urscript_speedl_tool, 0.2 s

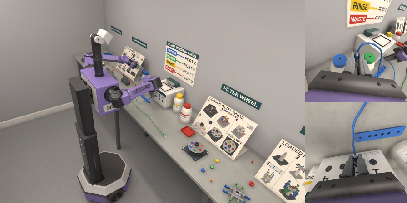R 55 1036 1625, 31 93 22, -58 0 81, 14. L -61 882 1895, 91 38 -15, -16 0 -99, 14. Base. Camera 1108, 3 56 83, 100 -5 0

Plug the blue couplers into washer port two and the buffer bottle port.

speedl(in_tool([-0.021, -0.004, 0.006, 0.00, 0.00, 0.00]), a=5) # right
rq_move(255) # right
speedl(in_tool([0.000, 0.000, 0.000, 0.00, 0.00, 0.00]), a=5) # left
rq_move(255) # left
set_base([0.000, 0.000, 0.00])
